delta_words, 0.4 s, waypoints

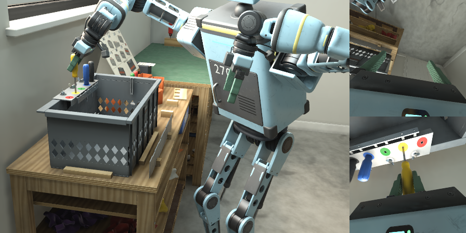R -379 360 1422, -54 84 8, -15 0 -99, 25. L 181 320 1058, -21 98 1, -3 0 -100, 110. Base. Camera 703, 2 36 93, 100 -5 0

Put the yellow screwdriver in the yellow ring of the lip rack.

R down 12 near 1 tipaway 0 close 13 L right 0 B500500500
